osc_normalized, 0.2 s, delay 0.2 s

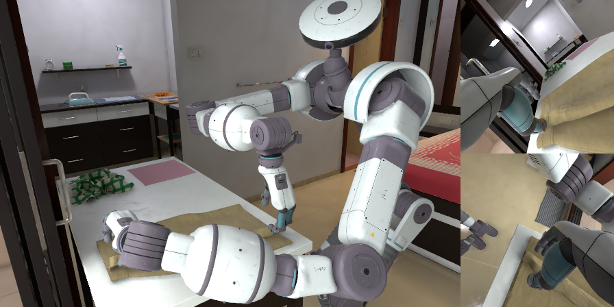R 425 180 943, 8 -56 -83, -12 82 -57, 58, tips 21 19 153, 30 97 155, 6 97 155. L 851 203 924, 31 -47 -82, -27 79 -55, 51, tips 21 -23 153, 30 -94 154, 6 -94 154. Base. Camera 734 967 1394, -23 -93 -30, -97 25 -3

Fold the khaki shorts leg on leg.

[0.054, -0.014, 0.005, 0.063, -0.037, -0.175, -0.10, 0.003, -0.008, 0.000, 0.000, 0.008, 0.000, 0.000, 0.010, 0.000, -0.005, -0.002, 0.022, 0.084, 0.043, -0.010, 0.17, 0.000, 0.000, 0.000, 0.000, 0.000, 0.000, 0.000, 0.000, 0.000, 0.000, 0.000, 0.000]
